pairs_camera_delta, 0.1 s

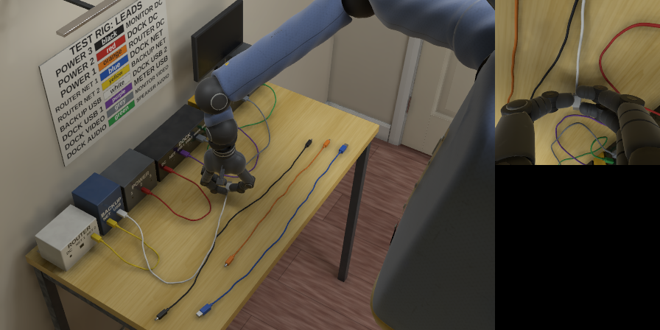R -56 65 1857, 3 58 82, -98 -14 13, 5, tips 0 -17 159, 15 7 161, -15 14 161. Base. Camera 1370, 0 -72 -69

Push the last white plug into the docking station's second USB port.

position x=+0 y=+0 z=+0 rotation rx=+0.0 ry=+0.1 rz=-0.1 grip=-5 thumb thumb_x=+0 thumb_y=+8 thumb_z=-4 index index_x=+0 index_y=-6 index_z=-3 middle middle_x=+0 middle_y=-7 middle_z=-3 | base forward=+0 left=+0 turn_left=+0.0
